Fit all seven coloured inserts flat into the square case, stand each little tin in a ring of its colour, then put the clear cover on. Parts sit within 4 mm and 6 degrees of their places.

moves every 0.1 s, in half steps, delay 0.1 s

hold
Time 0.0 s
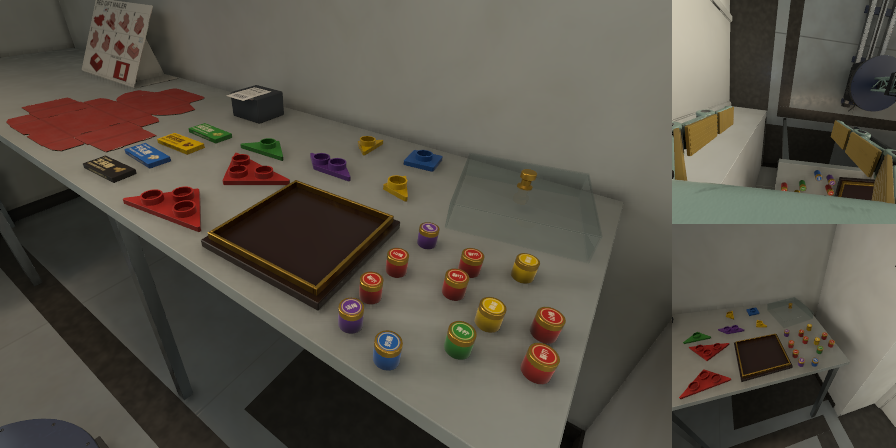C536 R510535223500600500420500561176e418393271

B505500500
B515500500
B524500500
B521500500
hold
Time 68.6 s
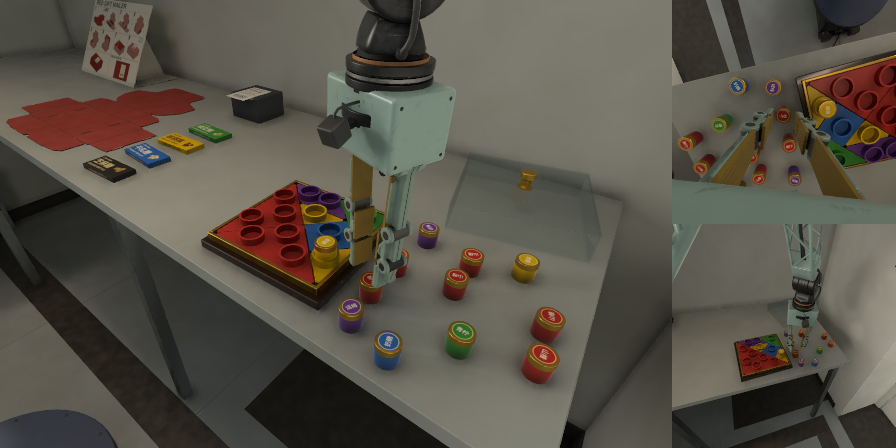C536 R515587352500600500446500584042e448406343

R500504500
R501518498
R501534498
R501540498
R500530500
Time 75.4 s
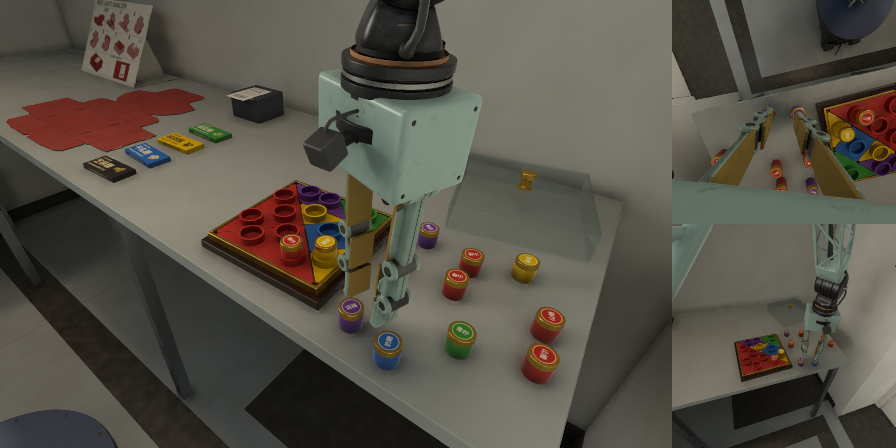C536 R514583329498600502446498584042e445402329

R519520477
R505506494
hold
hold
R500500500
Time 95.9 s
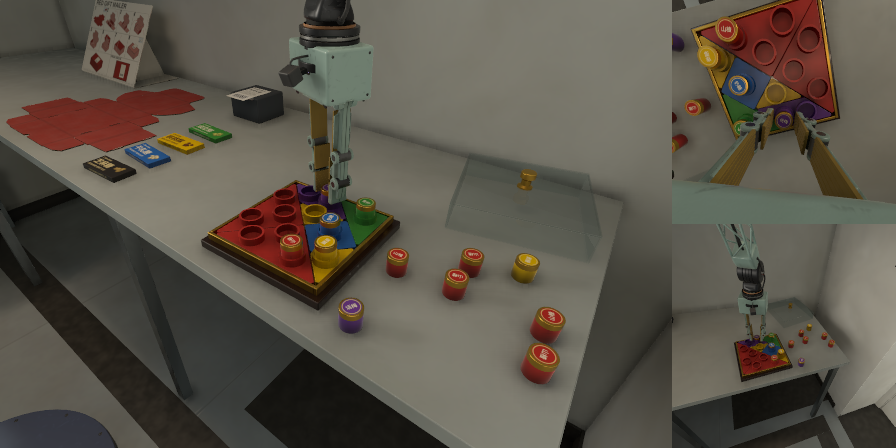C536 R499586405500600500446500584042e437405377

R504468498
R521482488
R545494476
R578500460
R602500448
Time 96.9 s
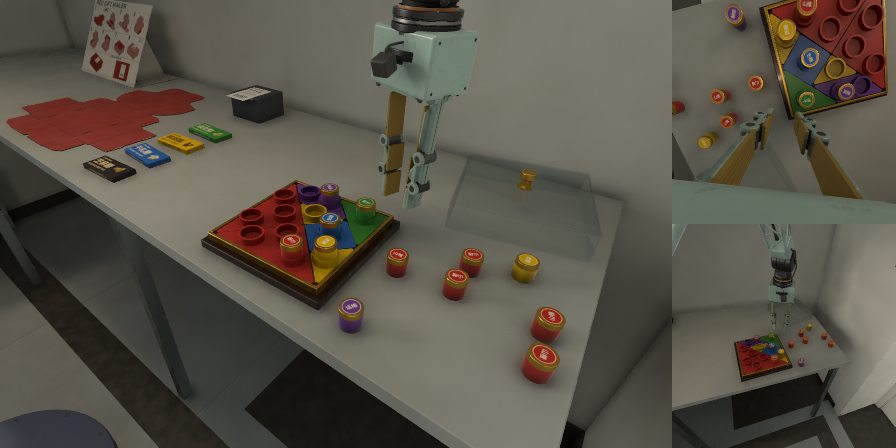C536 R533579387498600500446499584042e451414363

R622502437
R622508437
R615514440
R602528448
R583538457
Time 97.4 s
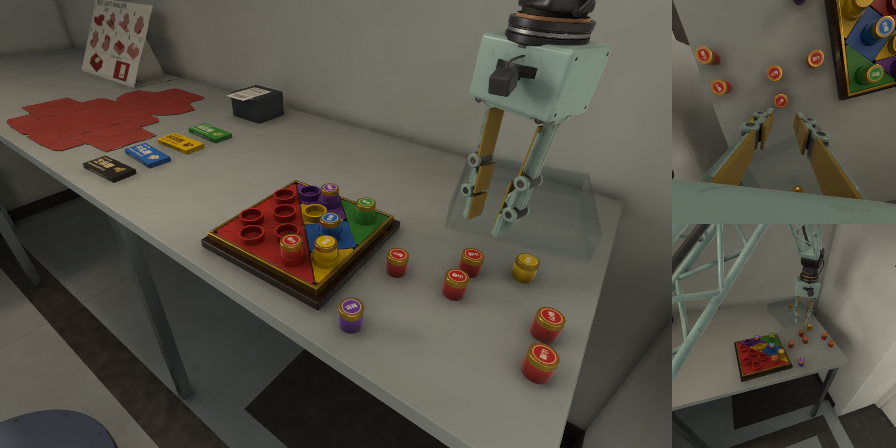C536 R564580371498600500446498584042e467433353

R553536474
R527522487
R510506497
hold
hold
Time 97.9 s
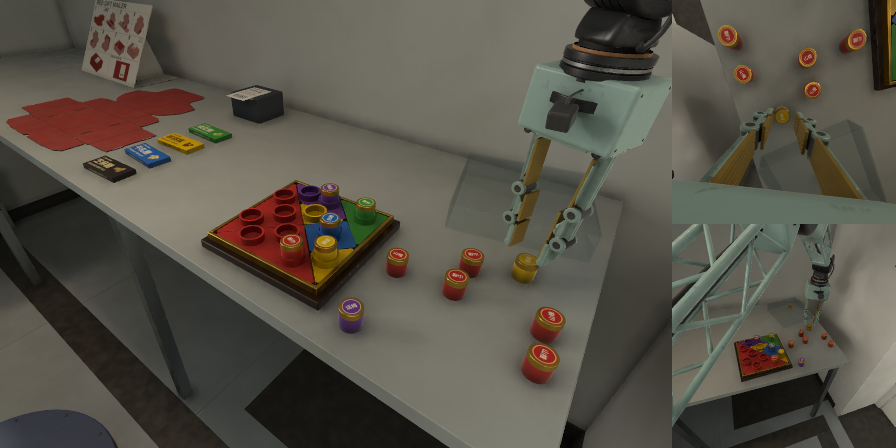C536 R576587364499600500446499584042e474446349

hold
hold
R503506500
R504512498
R504526498
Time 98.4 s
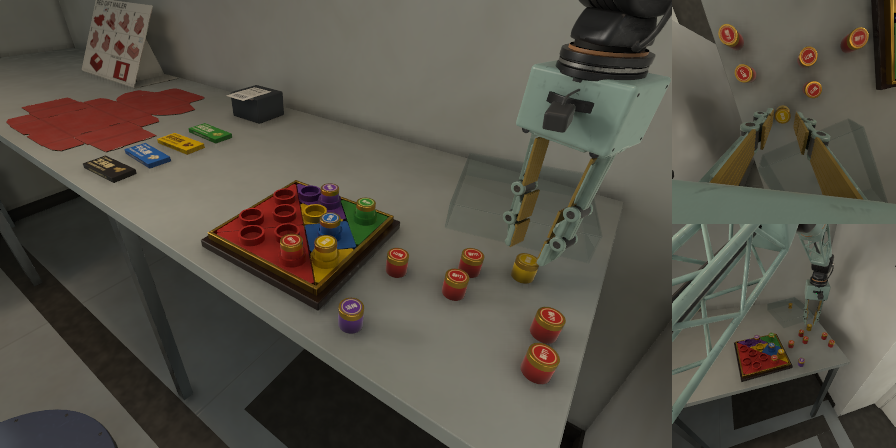C536 R576587364500600500446500584042e474446349

R503534500
R502534501
R500526500
R500512500
hold
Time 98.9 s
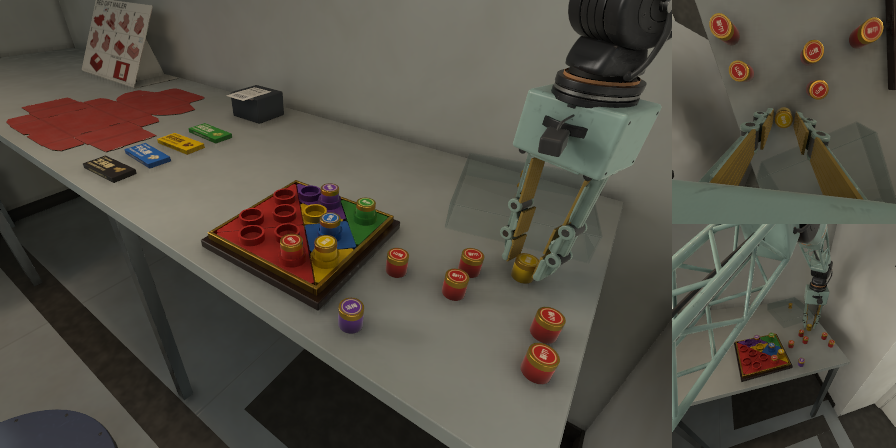C536 R577594364500600500446500584042e476451349

R500500500
hold
R500500500500500500486
hold
hold
hold
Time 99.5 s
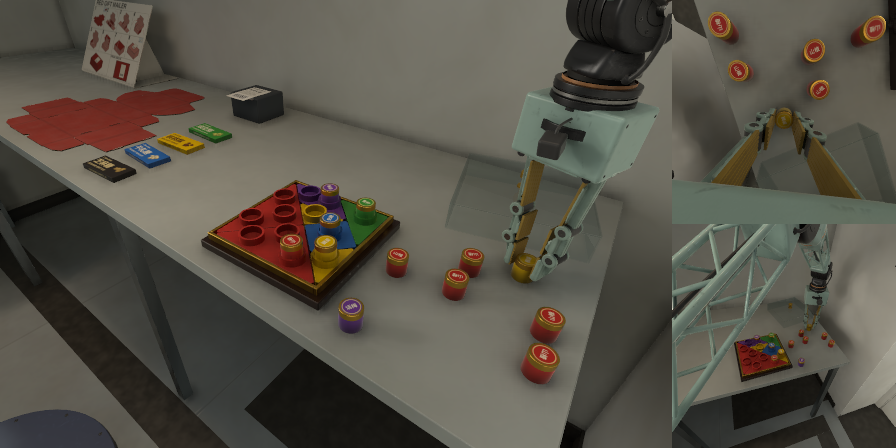C536 R577595364500600500446500584033e476450349

hold
R500500500500500500494
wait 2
R498490499
R493476503
R470448511
R440428521
R408420532
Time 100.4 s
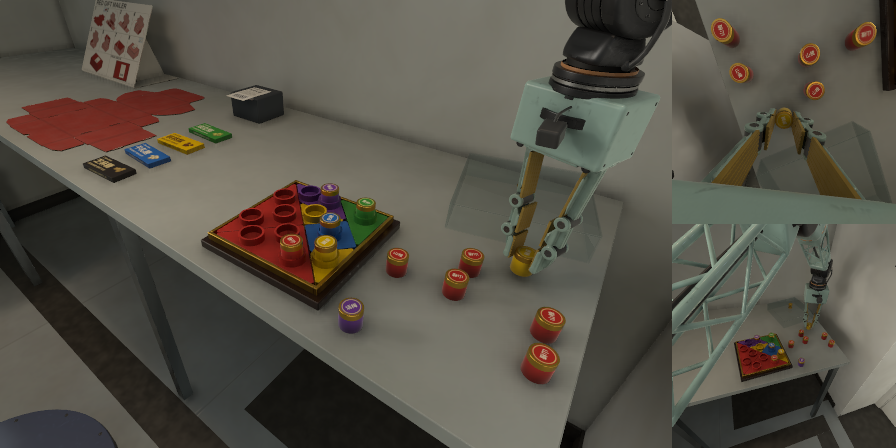C536 R573588365501600500446500584033e470439350

R385430540
R373456546
R370474547
R371492545
R371500545
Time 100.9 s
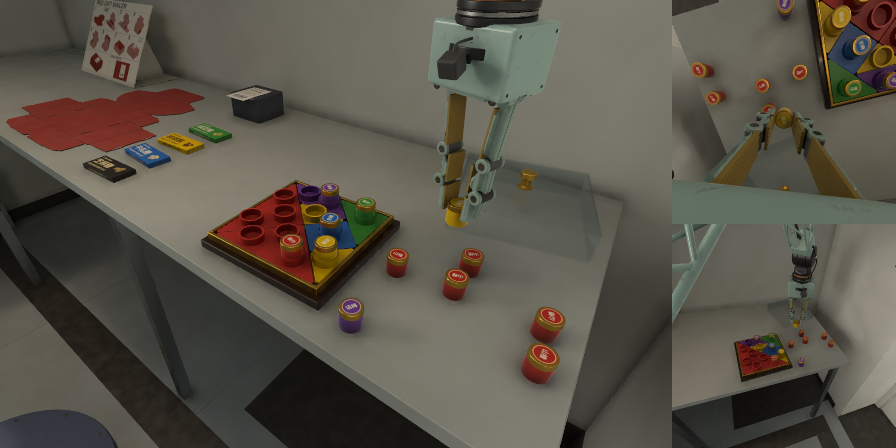C536 R542575376503600500446502584033e450412357

R371500545
R371502545
R371506545
R377516544
R393530539
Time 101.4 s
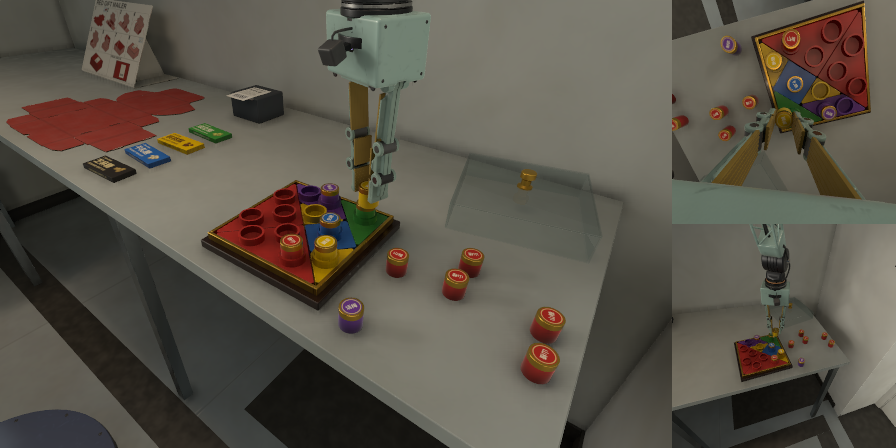C536 R512575387503600500446502584033e438400364

R415540530
R446536520
R473520510
R492508504
R499504502
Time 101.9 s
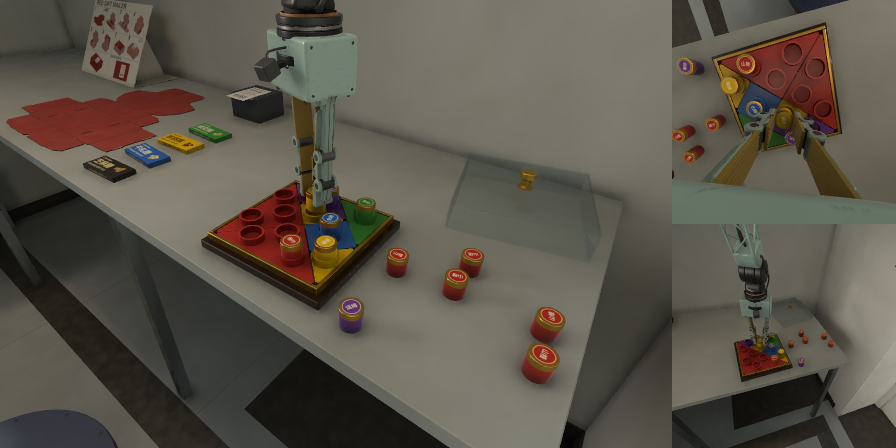C536 R493582394501600499446501584033e433398370

hold
hold
R500504500
R499508502
R499512502
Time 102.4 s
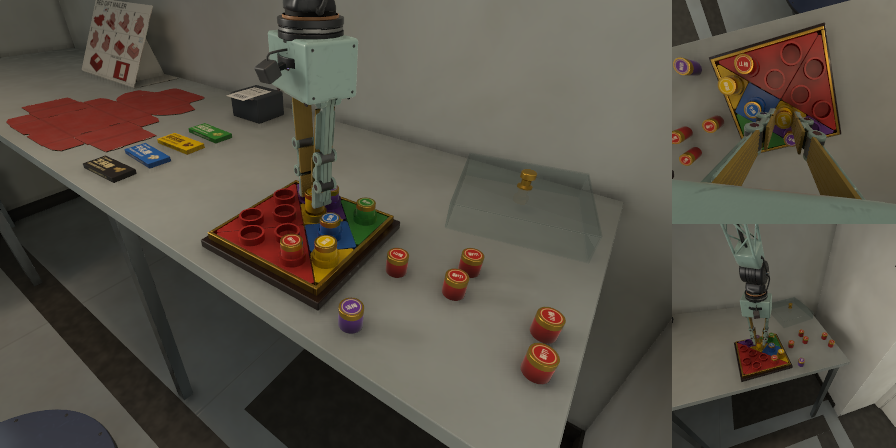C536 R493583394500600500446500584033e434399370

R500514500
R502516501
R502516501
hold
hold
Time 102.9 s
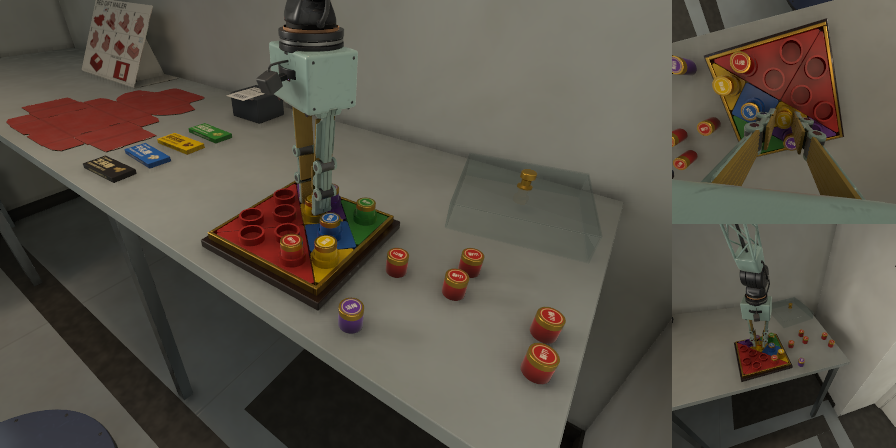C536 R493587394500600500446500584033e436401372

hold
R500502500500500500510
R500502500500500500509
hold
hold
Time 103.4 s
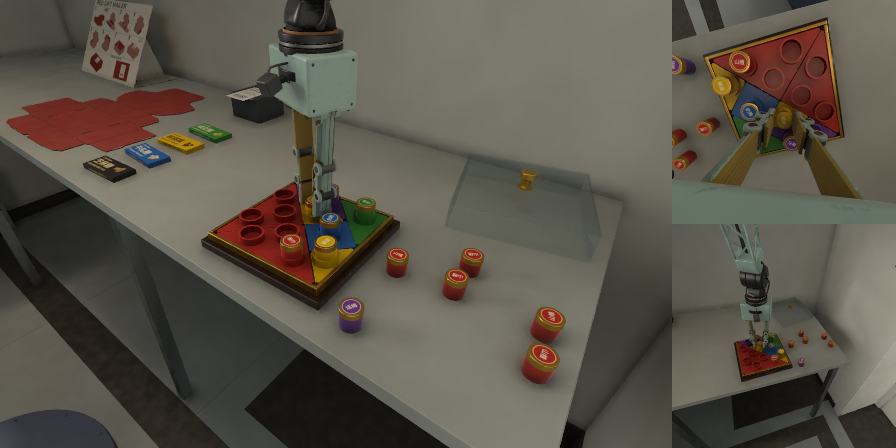C536 R493587394500600500446500584042e436401372

hold
hold
R500486500
R500470500
R500462500
R501466498
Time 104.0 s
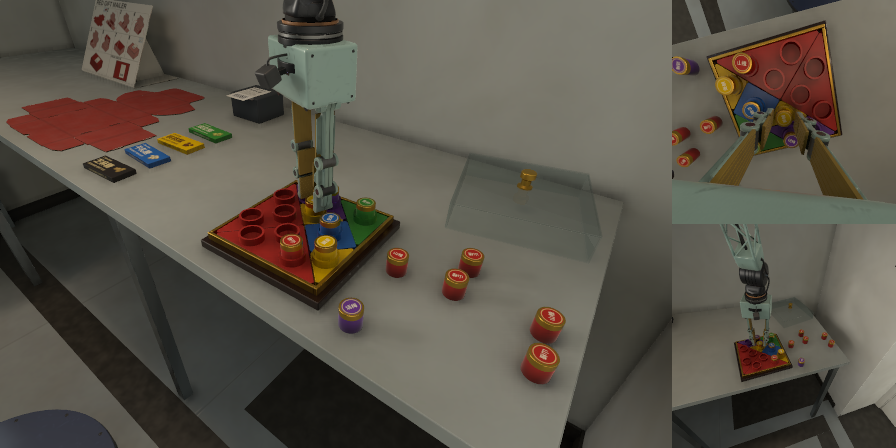C536 R493583394501600500446500584042e435400371

R506480495
R517492487
R546500467
R574500445500500500500
R596500429
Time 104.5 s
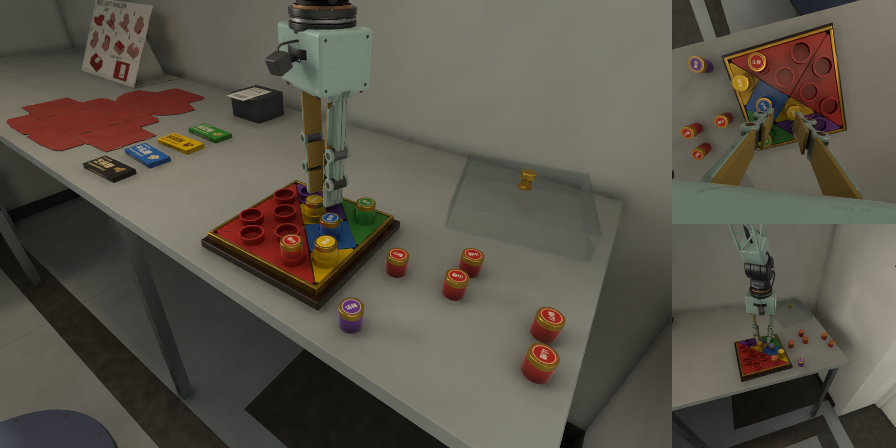C536 R499580389500600500446500584042e434398368

R605502423
R610500419
R610500419
R610506419
R606514421
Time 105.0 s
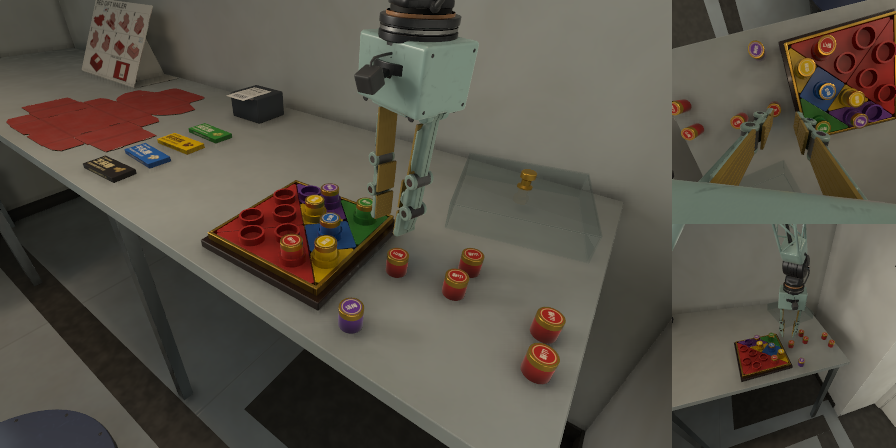C536 R527579369499600501446499584042e447407354

R592528431
R574536445
R549534466
R525520483
R506506495
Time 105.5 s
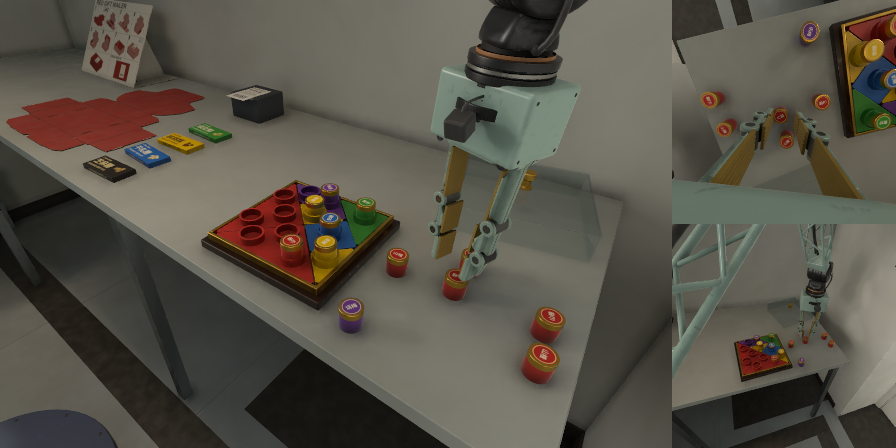C536 R546586354498600501446498584042e460421344

R501504498
hold
hold
R502518501
R503536500
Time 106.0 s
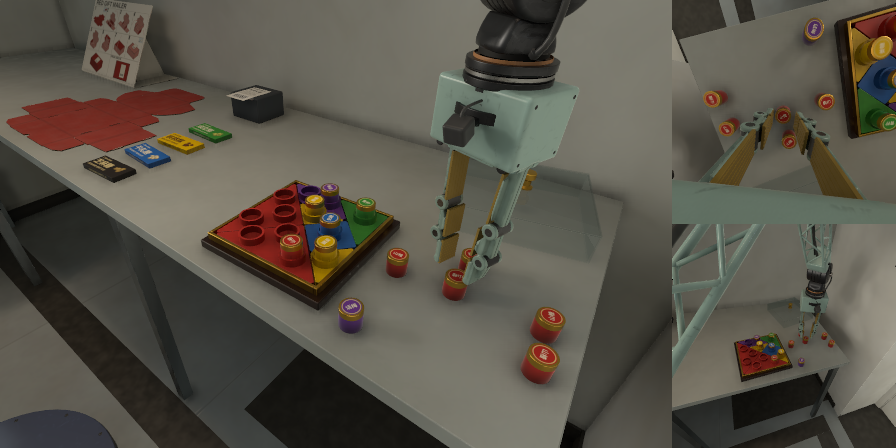C536 R547587354500600500446500584042e460422344

R503542500
R503528500
R500512500
R500508500
hold
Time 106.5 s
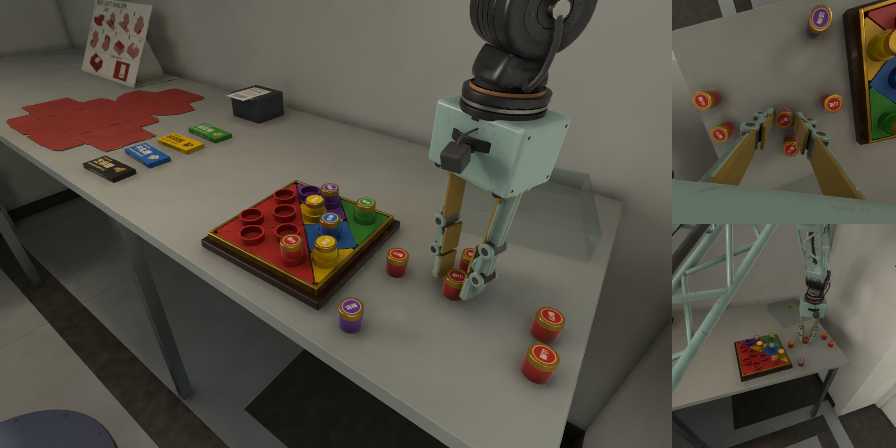C536 R547595354500600500446500584042e464426344

hold
R500500500500500500486
hold
hold
hold
hold
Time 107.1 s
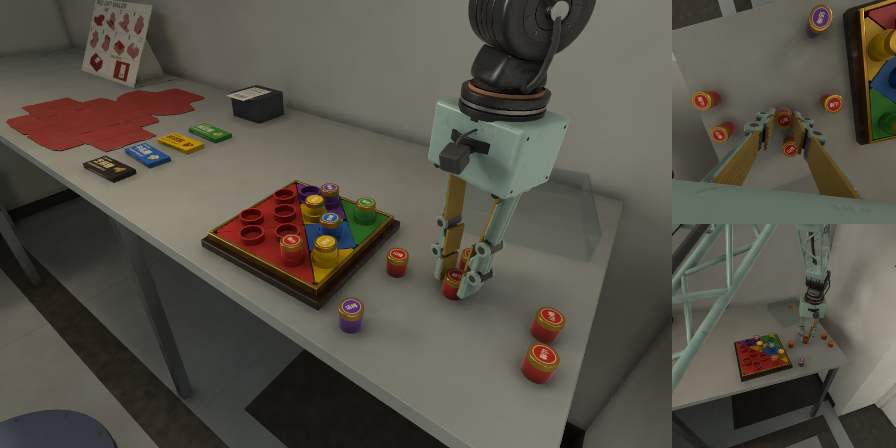C536 R547595354500600500446500584033e464426344

R500500500500500500494
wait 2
R497488500
R490474503500498500500
R463448513500494500500
R435428525500490500500
R403422536499486502500
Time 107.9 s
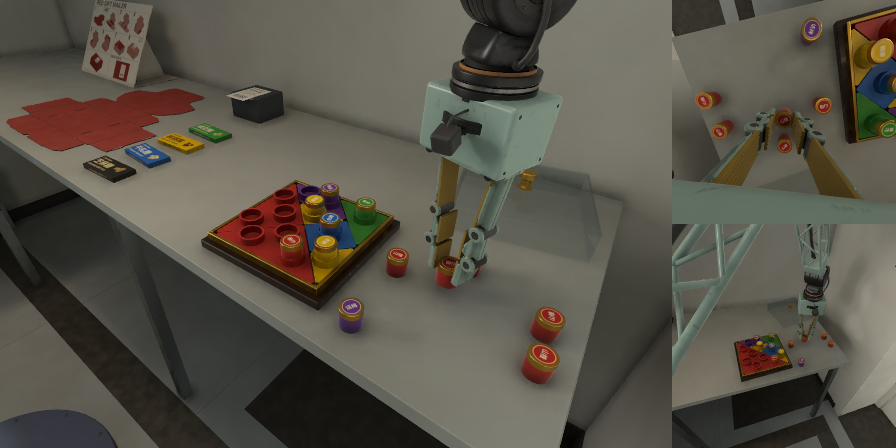C536 R542588356501600500444501583033e460421345

R384432544498482503500
R374458547498480506500
R373478546500480507500
R374496545500482507500
R373500546500482507500
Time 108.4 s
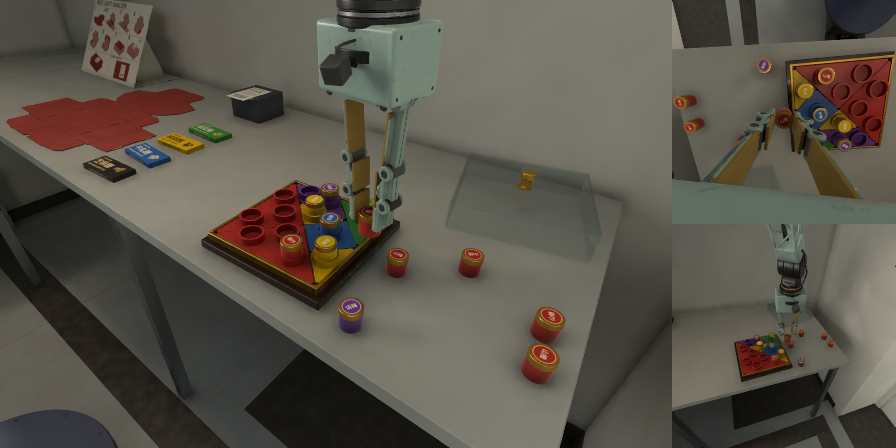C536 R511575367503600499431503572033e439398351

R378506545501480506500
R389516541501482506500
R416530531501488506500
R443540521501492506500
R473536510
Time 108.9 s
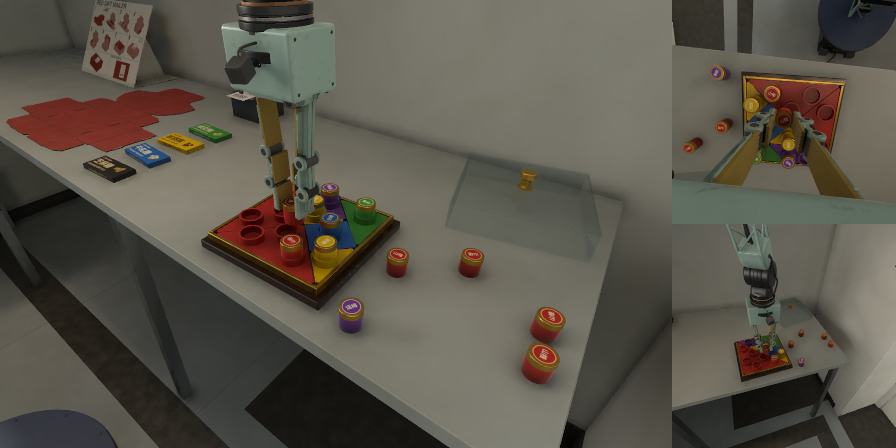C536 R484579377503600499421503562033e428390360

R489522505
R497508500
hold
hold
R500500500500498500500
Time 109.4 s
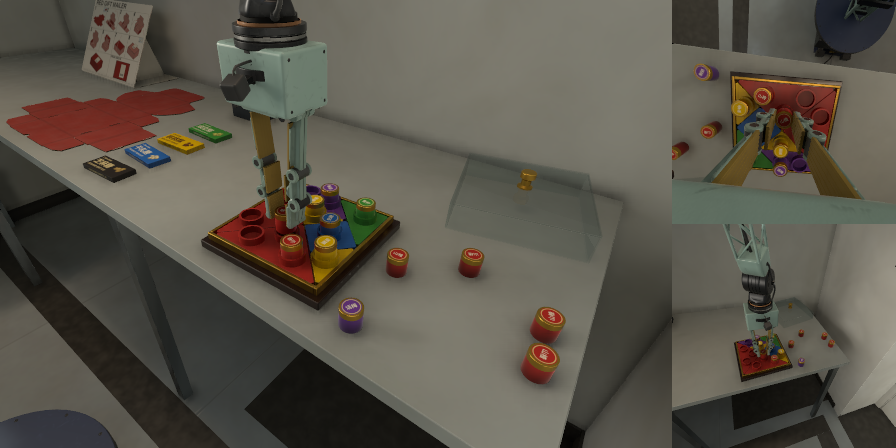C536 R482583378501600500421501561033e430393362

hold
hold
R502504501
R502508501
R502512501
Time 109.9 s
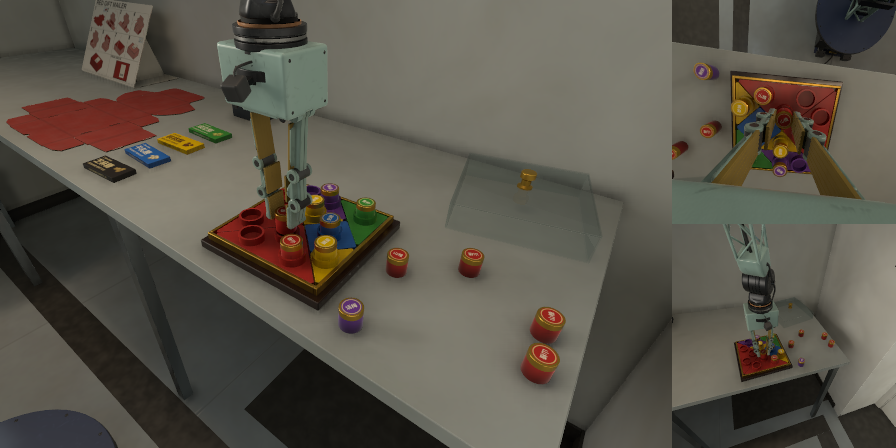C536 R482584378501600500420501560033e431394362

R500514500
R500516500
R500516500
hold
hold
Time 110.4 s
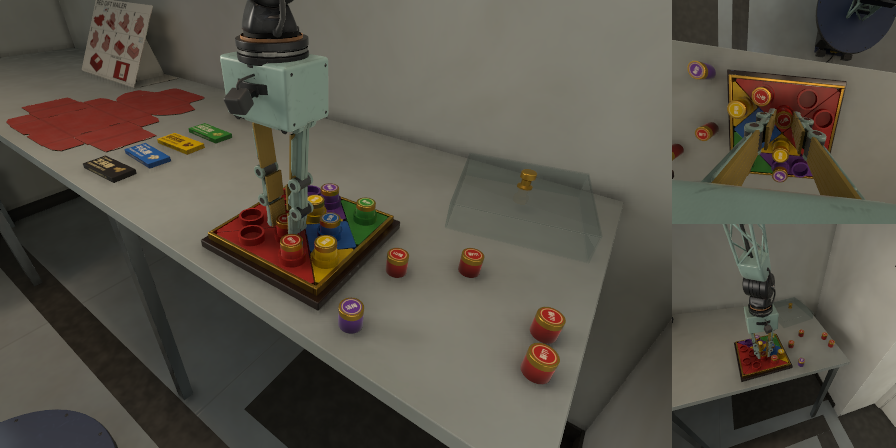C536 R482587378501600500420501560033e433396363

hold
R500502500500500500510
R500502500500500500509
hold
hold
hold
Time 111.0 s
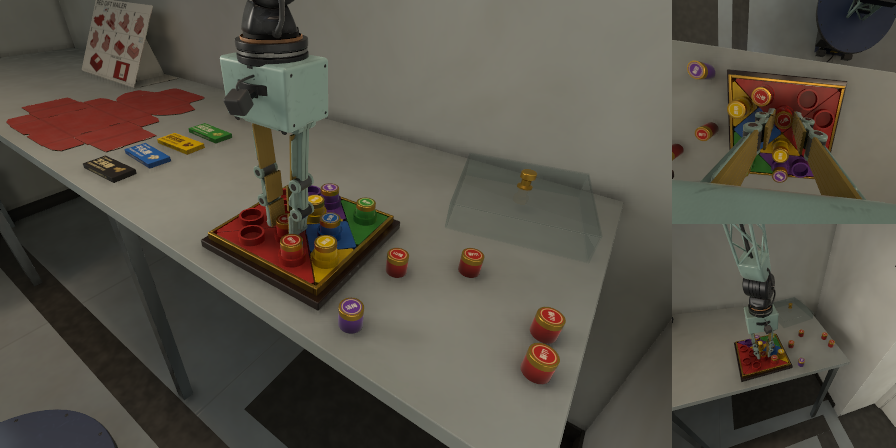C536 R482587378501600500420501560041e433396363

hold
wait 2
R500486500
R500470500
R500462500
R504468498
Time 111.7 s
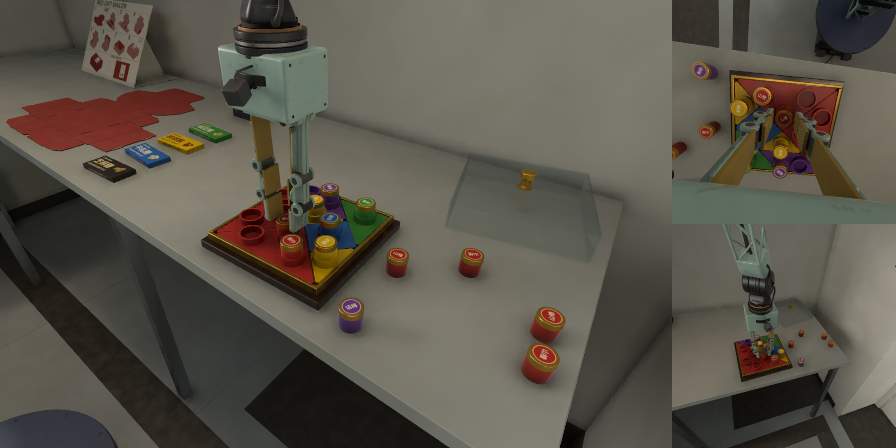C536 R482583378501600500420501560042e431394362

R519480491
R537492483
R571500467
R598502453
R619500445
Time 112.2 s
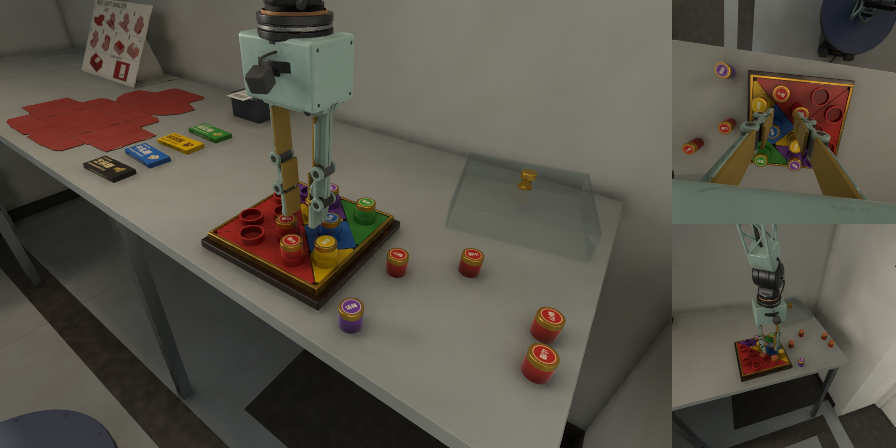C536 R493580373500600500420500560042e432393358

R623500443
R623500443
R624500441
R625502443
R624500441
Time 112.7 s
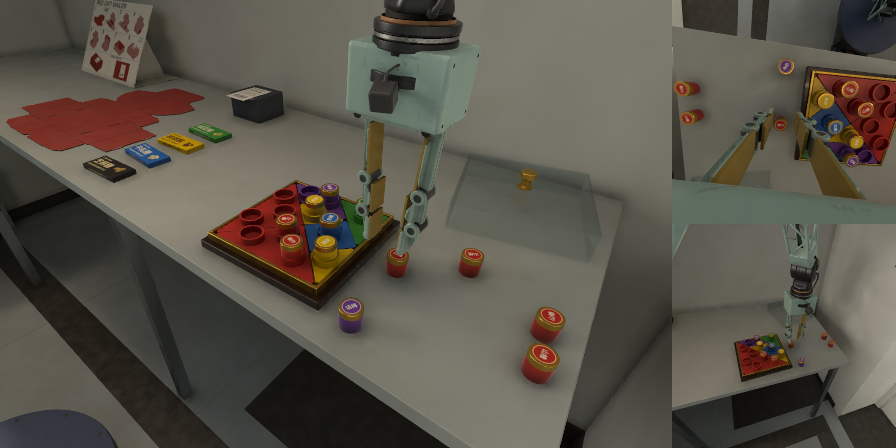C536 R525579358498600500420498560042e447405347

R624502441
R623502443
R623506443
R619514445
R606528453
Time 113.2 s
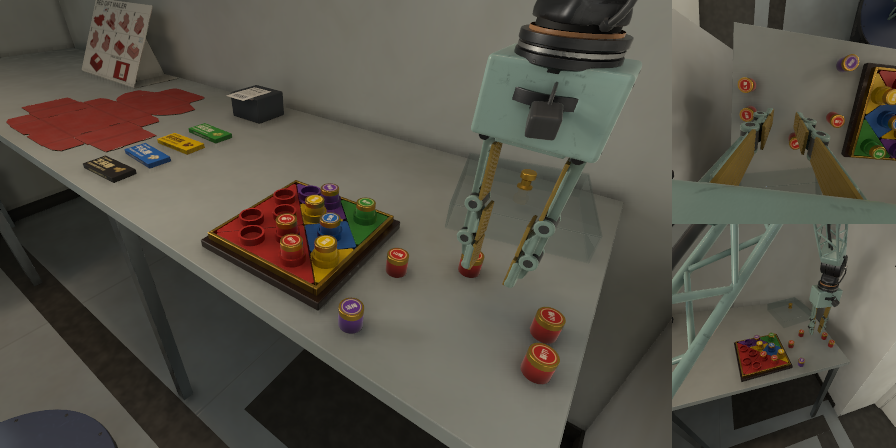C536 R559580341498600500420498560042e465427336

R584538462
R555534475
R528520488
R510508497
hold
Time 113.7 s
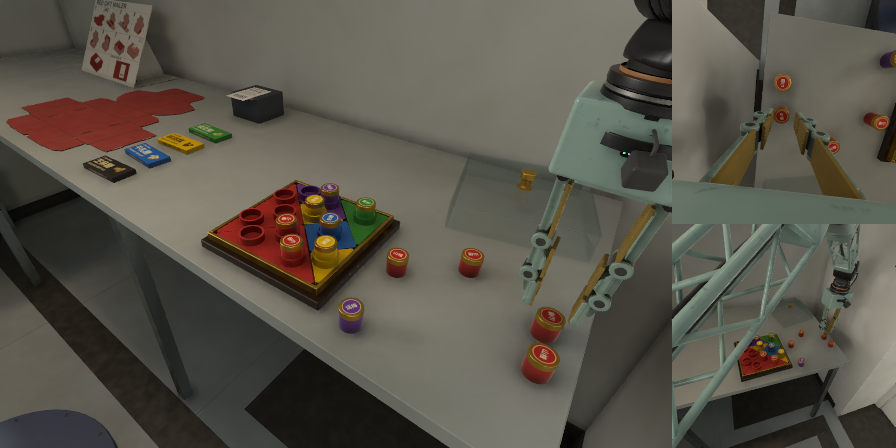C536 R572586335499600500420499560042e472440332

hold
R500498503
hold
hold
R503520500
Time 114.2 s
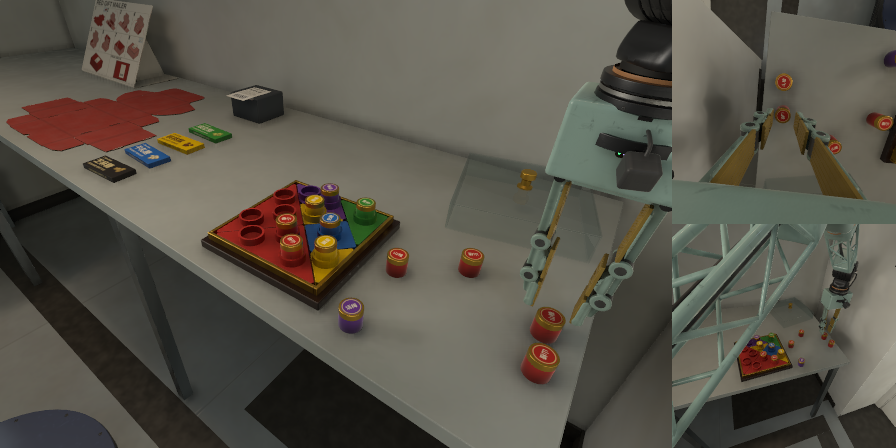C536 R572586335501600500420501560042e472439333

R504538501
R504544501
R503532500
R500514500
R500508500
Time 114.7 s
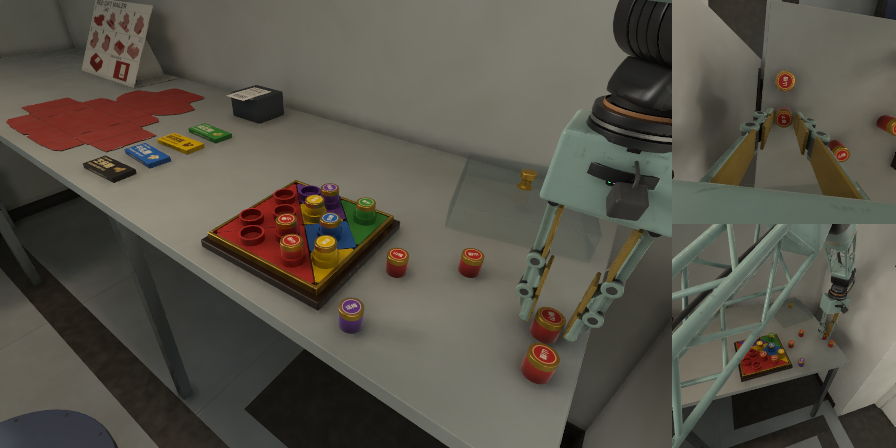C536 R573594335500600500420500560042e474444333

hold
hold
R500500500500500500486
hold
hold
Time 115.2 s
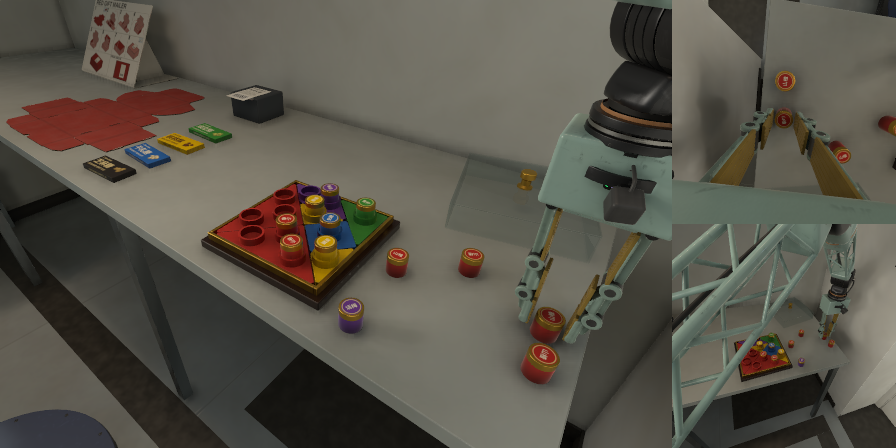C536 R573594335501600500420501560040e474444333

hold
hold
hold
R491490506500502500494
R478476514
R447448533500502500500
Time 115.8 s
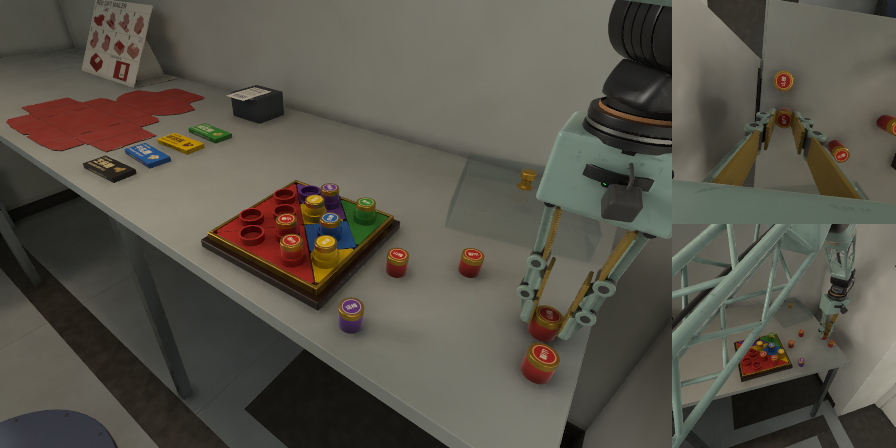C536 R572594336501600500421501561033e474443333

R416426551499504502500
R394418564499506502500
R386430568499506504500
R382456571500506507500
R384476572501506508500
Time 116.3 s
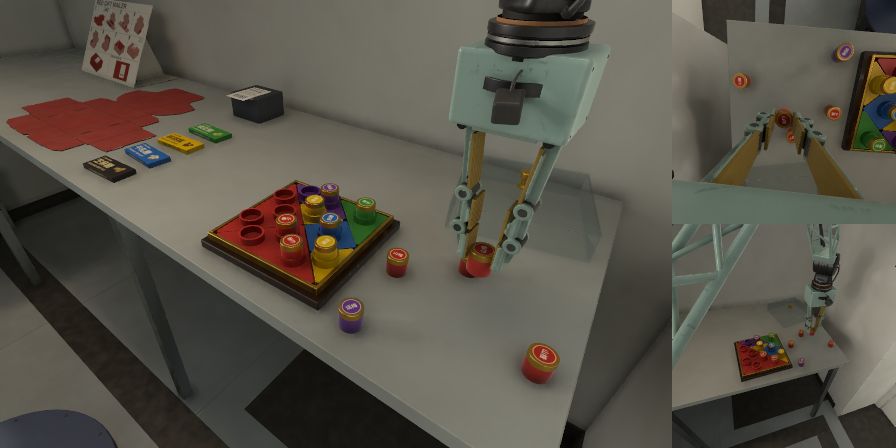C536 R548577351504600499423503564033e458417341

R384492572501506508500
R382498571
R384500572501506506500
R385500570501506506500
R384500572501506506500
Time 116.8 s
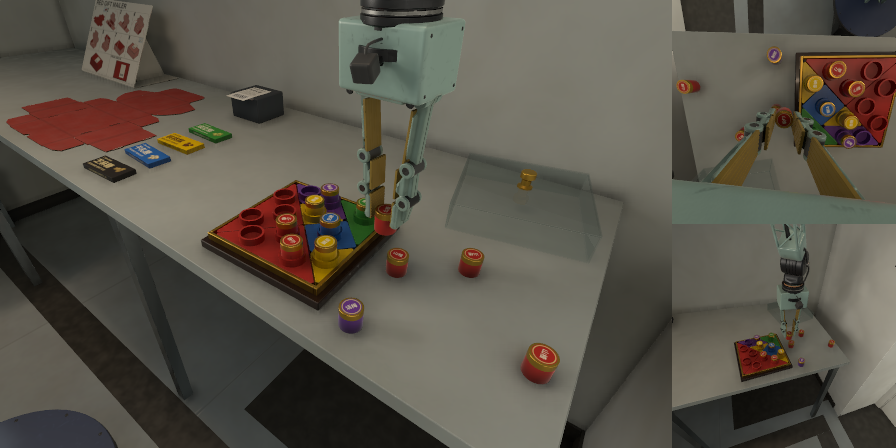C536 R518575370503600499427503569033e442401352

R385500570502506504500
R384502572502506504500
R386502568501506506500
R402508560501504506500
R422516547503504507500
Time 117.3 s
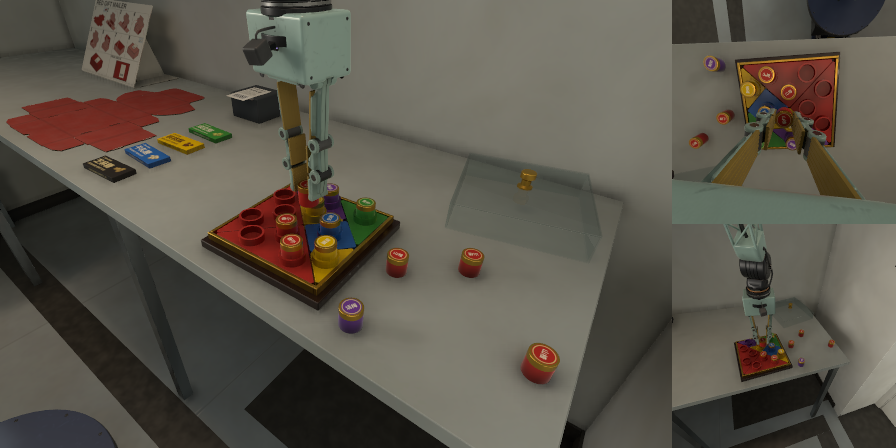C536 R488575388503600499431503572033e428391365

R452530529
R477538515
R494534505
R499520502
R500506500
